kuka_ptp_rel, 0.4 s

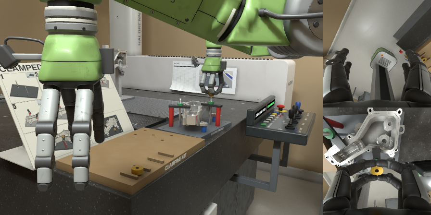R joints 30 -15 72 50 129 135 -158, 443 -408 987, 0 0 -100, -22 -98 0, 0, tips 19 -7 129, 18 5 130, -18 6 129, -18 -5 130. L joints 31 -25 83 53 123 144 -148, 415 396 1025, 0 0 -100, 49 -87 0, 126, tips 18 74 147, 18 -74 147, -18 -74 147, -18 74 147. Torso joints 826. Base. Camera 174 664 1157, 40 -89 -20, -91 -42 2

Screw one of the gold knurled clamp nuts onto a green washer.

R: PTP_REL {A1 0.08, A2 0.24, A3 -0.63, A4 0.08, A5 0.39, A6 -0.56, A7 0.31}
